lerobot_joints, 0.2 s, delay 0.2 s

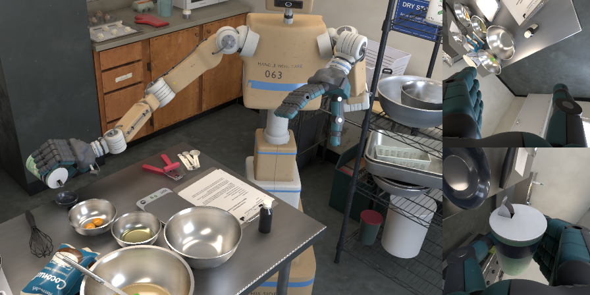R joints 12 52 59 -30 -39 76, 541 -886 100, 48 -85 -20, 30 -6 95, 72, tips 0 -52 180, 43 46 183, 14 46 183, -14 46 183, -43 46 183. L joints 74 10 78 35 -107 -44, 704 2 413, 48 -42 -77, -4 86 -50, 156, tips 0 97 180, 43 -93 183, 14 -93 183, -14 -93 183, -43 -93 183. Torso joints 588. Camera 1987 -273 1113, -85 1 -53, -1 100 3
{"right_j1.pos": 12.3, "right_j2.pos": 52.1, "right_j3.pos": 58.7, "right_j4.pos": -30.2, "right_j5.pos": -39.3, "right_j6.pos": 75.7, "right_grip.pos": 46, "right_thumb_x.pos": 0.0, "right_thumb_y.pos": -51.5, "right_thumb_z.pos": 179.8, "right_index_x.pos": 42.7, "right_index_y.pos": 46.0, "right_index_z.pos": 183.5, "right_middle_x.pos": 14.2, "right_middle_y.pos": 45.9, "right_middle_z.pos": 183.5, "right_ring_x.pos": -14.2, "right_ring_y.pos": 46.0, "right_ring_z.pos": 183.5, "right_little_x.pos": -42.7, "right_little_y.pos": 46.0, "right_little_z.pos": 183.5, "left_j1.pos": 73.7, "left_j2.pos": 9.7, "left_j3.pos": 78.5, "left_j4.pos": 34.6, "left_j5.pos": -106.8, "left_j6.pos": -44.1, "left_grip.pos": 100, "left_thumb_x.pos": 0.0, "left_thumb_y.pos": 96.6, "left_thumb_z.pos": 180.2, "left_index_x.pos": 42.7, "left_index_y.pos": -93.3, "left_index_z.pos": 183.4, "left_middle_x.pos": 14.2, "left_middle_y.pos": -93.3, "left_middle_z.pos": 183.4, "left_ring_x.pos": -14.2, "left_ring_y.pos": -93.3, "left_ring_z.pos": 183.4, "left_little_x.pos": -42.7, "left_little_y.pos": -93.3, "left_little_z.pos": 183.4, "t1.pos": 587.5}

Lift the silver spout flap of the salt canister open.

{"right_j1.pos": 15.3, "right_j2.pos": 47.8, "right_j3.pos": 55.9, "right_j4.pos": -48.3, "right_j5.pos": -43.5, "right_j6.pos": 66.1, "right_grip.pos": 36, "right_thumb_x.pos": 0.0, "right_thumb_y.pos": -27.5, "right_thumb_z.pos": 176.8, "right_index_x.pos": 42.7, "right_index_y.pos": 36.0, "right_index_z.pos": 182.5, "right_middle_x.pos": 14.2, "right_middle_y.pos": 36.4, "right_middle_z.pos": 182.4, "right_ring_x.pos": -14.2, "right_ring_y.pos": 36.0, "right_ring_z.pos": 182.5, "right_little_x.pos": -42.7, "right_little_y.pos": 35.5, "right_little_z.pos": 182.4, "left_j1.pos": 73.7, "left_j2.pos": 9.7, "left_j3.pos": 78.6, "left_j4.pos": 34.6, "left_j5.pos": -106.8, "left_j6.pos": -44.1, "left_grip.pos": 100, "left_thumb_x.pos": 0.0, "left_thumb_y.pos": 97.1, "left_thumb_z.pos": 179.6, "left_index_x.pos": 42.7, "left_index_y.pos": -93.6, "left_index_z.pos": 183.2, "left_middle_x.pos": 14.2, "left_middle_y.pos": -93.6, "left_middle_z.pos": 183.2, "left_ring_x.pos": -14.2, "left_ring_y.pos": -93.6, "left_ring_z.pos": 183.2, "left_little_x.pos": -42.7, "left_little_y.pos": -93.6, "left_little_z.pos": 183.2, "t1.pos": 587.6}
